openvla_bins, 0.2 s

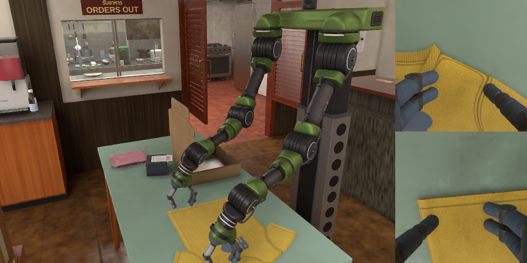R -65 312 1371, 2 94 35, 93 -15 35, 55, tips 0 -37 146, 12 35 147, -12 36 146. L 81 430 1036, 2 94 34, -93 15 -35, 56, tips 0 37 145, 12 -36 146, -12 -36 146. Base. Camera 805, -2 -94 -34

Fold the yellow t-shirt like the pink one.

129 129 128 128 128 128 112 128 128 128 128 128 128 128 128 128 128 130 128 128 128 128 112 128 128 128 128 128 128 128 128 128 128 128 128
